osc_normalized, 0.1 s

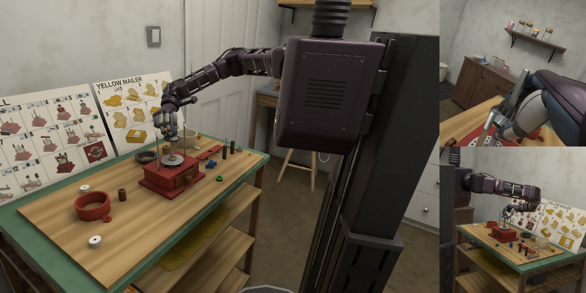R 439 -129 191, -31 54 -79, 13 84 53, 39, tips 10 1 104, 18 53 104, 3 53 104, -8 34 56, -17 33 50. Base. Camera 142 593 523, 17 -89 -43, -98 -21 5

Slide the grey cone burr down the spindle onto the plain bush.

[0.001, 0.002, -0.081, 0.000, 0.000, 0.000, 0.39, 0.000, 0.000, 0.000, 0.000, 0.000, 0.000, 0.000, 0.000, 0.000, 0.000, 0.000, 0.000, 0.000, 0.000, 0.000, 0.000, 0.000, 0.000]
